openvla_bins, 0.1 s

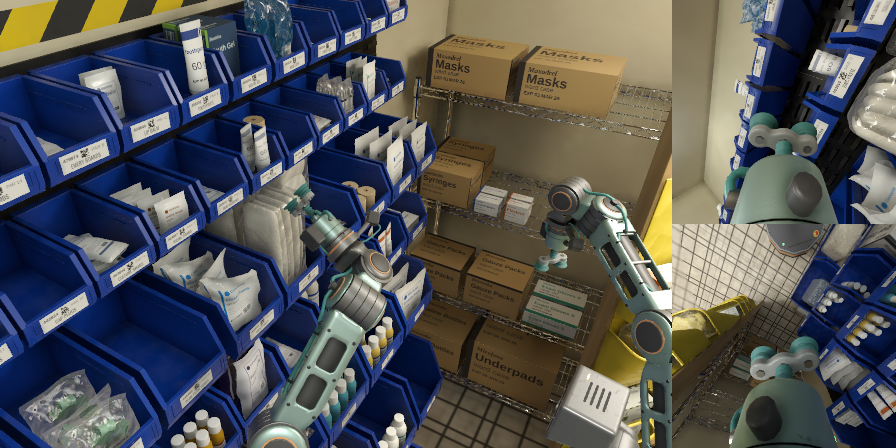R 502 97 1236, 1 83 55, -97 14 -19, 40. L -73 -50 949, -68 -73 10, -43 51 75, 40. Camera 2235, -1 -83 -55

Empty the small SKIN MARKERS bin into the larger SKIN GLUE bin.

128 128 128 128 128 128 255 114 129 117 119 132 113 255
